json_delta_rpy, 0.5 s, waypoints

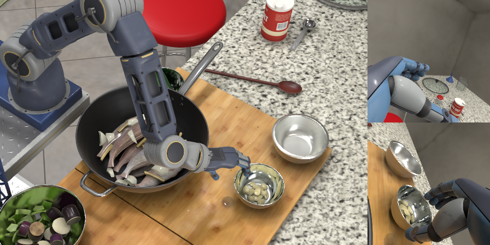R 266 -688 125, 25 -21 -95, 72 -61 33, 54, tips 12 6 105, 18 72 105, 3 72 105, -10 73 102. L 606 64 487, 4 -95 -32, -98 2 -19, 81, tips 13 10 103, 18 -89 104, 3 -89 105, -11 -90 102. Camera -509 -1034 1307, 54 34 -77, 57 -82 5

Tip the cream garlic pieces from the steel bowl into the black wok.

{"right": {"position": {"x": 8.4, "y": -10.0, "z": -42.3}, "grip": 0.52, "thumb": {"thumb_x": 0.5, "thumb_y": 4.7, "thumb_z": 0.0}, "index": {"index_x": 0.0, "index_y": -8.6, "index_z": 0.0}, "middle": {"middle_x": 0.0, "middle_y": -8.5, "middle_z": 0.0}, "ring": {"ring_x": 0.0, "ring_y": -8.6, "ring_z": 0.0}}, "left": {"position": {"x": -0.1, "y": 0.1, "z": 0.0}}}
